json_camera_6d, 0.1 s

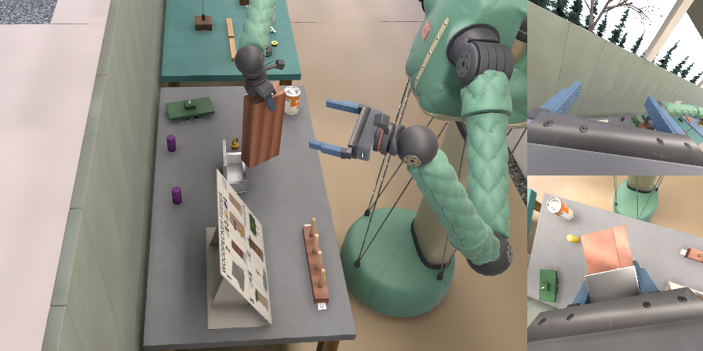R 9 -243 1891, 24 49 84, 57 63 -53, 54. L 133 -115 1281, -92 -25 29, 37 -80 48, 110. Camera 1527, 4 -69 -72
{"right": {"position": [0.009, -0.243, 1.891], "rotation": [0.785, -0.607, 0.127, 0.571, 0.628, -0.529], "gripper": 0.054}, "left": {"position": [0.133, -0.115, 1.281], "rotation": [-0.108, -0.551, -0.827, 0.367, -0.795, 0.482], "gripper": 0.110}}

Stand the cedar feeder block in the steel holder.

{"right": {"position": [0.001, -0.241, 1.884], "rotation": [0.865, -0.501, 0.037, 0.423, 0.688, -0.589], "gripper": 0.044}, "left": {"position": [0.133, -0.115, 1.281], "rotation": [-0.107, -0.552, -0.827, 0.368, -0.795, 0.483], "gripper": 0.110}}
